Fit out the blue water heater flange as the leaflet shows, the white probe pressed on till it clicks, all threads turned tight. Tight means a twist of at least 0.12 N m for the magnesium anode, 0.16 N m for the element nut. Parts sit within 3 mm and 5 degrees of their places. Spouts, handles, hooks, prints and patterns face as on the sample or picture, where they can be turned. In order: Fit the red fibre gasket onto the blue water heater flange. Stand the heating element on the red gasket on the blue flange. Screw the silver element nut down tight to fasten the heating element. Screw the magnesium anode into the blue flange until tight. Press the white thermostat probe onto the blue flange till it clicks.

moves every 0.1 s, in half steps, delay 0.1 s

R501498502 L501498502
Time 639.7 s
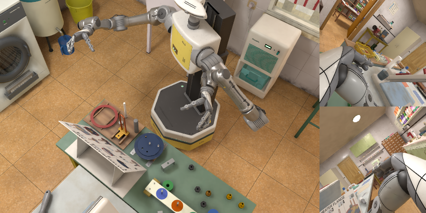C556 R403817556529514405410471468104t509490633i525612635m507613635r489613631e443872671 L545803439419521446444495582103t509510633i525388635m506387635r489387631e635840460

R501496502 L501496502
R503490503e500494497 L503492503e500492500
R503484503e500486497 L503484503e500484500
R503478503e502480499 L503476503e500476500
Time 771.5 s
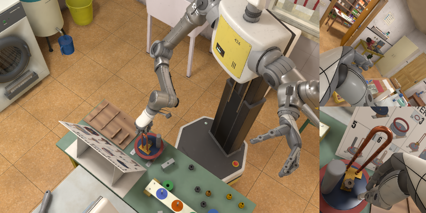C556 R492861451507599507420510441002t517540634i524557631m506560629r489544572e512814551 L587711348419522446444495582103t509510633i525388635m506387635r489387631e677747369

R502516507
Ri499498499m500498499
hold
R502520507500500500500e501500504
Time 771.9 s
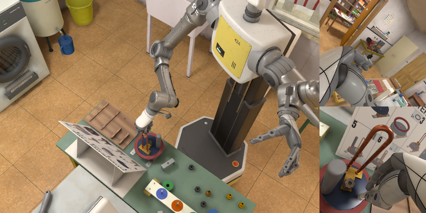C556 R492861451507599507420510441002t517540634i524557631m506560629r489544572e513814551 L587711348419522446444495582103t509510633i525388635m506387635r489387631e677747369

R503526505498500501500e502502507
R503528505498500501500
R502528507498500501500
R501524504498500501500
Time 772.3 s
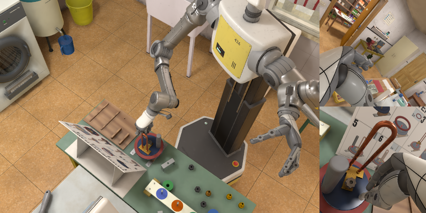C556 R492864451505600506420508441003t517540634i524556631m506561629r489544572e512814552 L587710349419522446444495582103t509510633i525388635m506387635r489387631e677747369

hold
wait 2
R501514504
R501508504500500500500
R499502504
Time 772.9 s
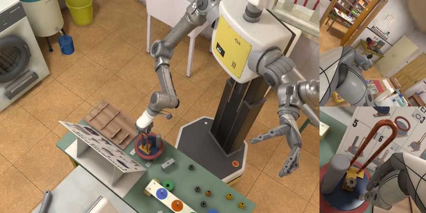C556 R492864451505600505420507441003t517539634i524556631m506561629r489544572e513815553 L587710349419521446444495582103t509510633i525388635m506387635r489387631e677747369

R500498502
hold
R501498502498500501500
hold
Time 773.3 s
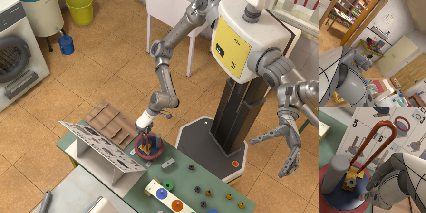C556 R492863451505600505420507441003t517539634i524557631m506561630r489544572e513815553 L587710348419522446444495582103t509510633i525388635m506387635r489387631e677747369

R500500502
Rt501508498m500498499
Rt500503500i500499500m500499500
Rt500499500i500501500m500501500
hold
R501498504i500502500m500502500
R501482504t500500499m500502500
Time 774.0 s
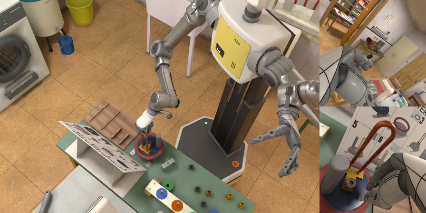C556 R492863451505600504420506440006t516538635i524557631m506561630r489544572e513815553 L587710348419522446444495582103t509510633i525388635m506387635r489387631e677747369

R501460504t500498499i500504500m500503500
R501434502t499491499i501510502m500509502
R501418502t498486499i501517503m501515504e474482489
R501402502t498486500i501518503m501517504e468476482
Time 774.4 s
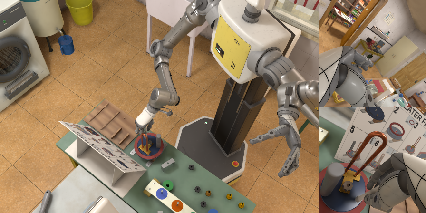C556 R492856451504600504420506441012t516535634i524562631m506565630r489544572e512814553 L587710348419522446444495582103t509510633i525388635m506387635r489387631e677747369

R501388504500500498500i501512502m501512503e467474477
R509384513497500495500e471478483
R517390523493500494500m500501501e478484497
R527412540486502490500m500499501
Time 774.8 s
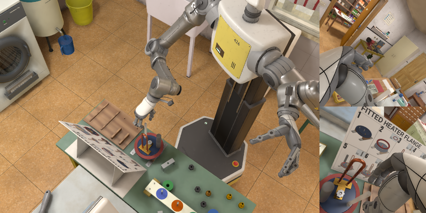C556 R493833452506600502420506441043t514522634i526579635m507582635r489544572e506809551 L587711348419522446444495582103t509510633i525388635m506387635r489387631e677747369

R536436554481502485500m500498500
R534460554483502485500m500498500
R527476542486500488500
R515488522492500492500
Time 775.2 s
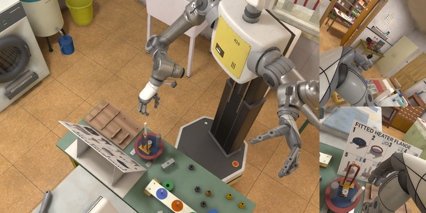C556 R500819461514599490420505441043t514521634i526580635m507581635r489544572e507810558 L587710348419521446444495582103t509510633i525388635m506387635r489387631e677747369

R506496508
Rt500501500
R501500502
hold
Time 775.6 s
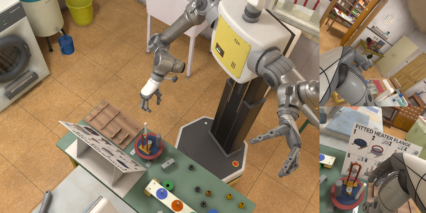C556 R502817463517598487420506441042t514521634i526580635m507580635r489544572e509811562 L587711348419522446444495582103t509510633i525388635m506387635r489387631e677747369

hold
hold
R501500504
hold
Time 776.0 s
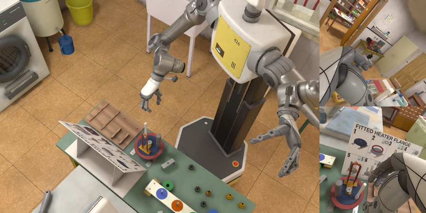C556 R502817463517598487420506441042t514522634i526580635m507580635r489544572e509811562 L587710348419522446444495582103t509510633i525388635m506387635r489387631e677747369

hold
hold
hold
hold
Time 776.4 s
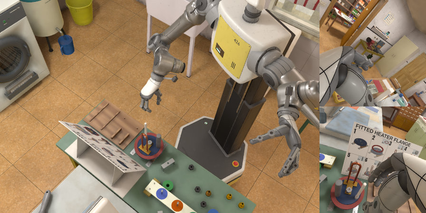C556 R502817463517598487420506441042t514522634i526580635m507580635r489544572e509811562 L587711348419522446444495582103t509510633i525388635m506387635r489387631e677747369

hold
hold
hold
hold
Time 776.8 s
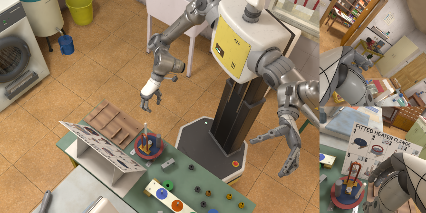C556 R502817463517598487420506441042t514522634i526580635m507580635r489544572e509811562 L587710348419522446444495582103t509510633i525388635m506387635r489387631e677747369

done
